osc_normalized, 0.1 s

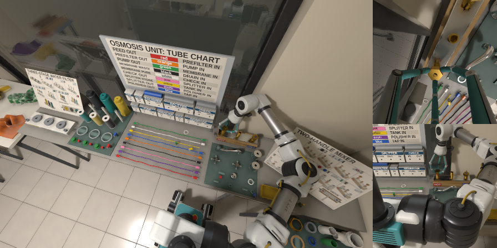R 640 -43 101, 2 16 -99, -100 -1 -2, 30, tips 0 -20 199, 20 11 199, -18 11 199. Base. Camera 102 18 971, 47 19 -86, 36 -93 0

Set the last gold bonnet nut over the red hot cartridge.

[0.003, 0.007, -0.016, 0.000, 0.000, 0.000, 0.82, 0.000, 0.000, 0.000, 0.000, 0.000, 0.000, 0.000, 0.000, 0.000, 0.000, 0.000, 0.000]
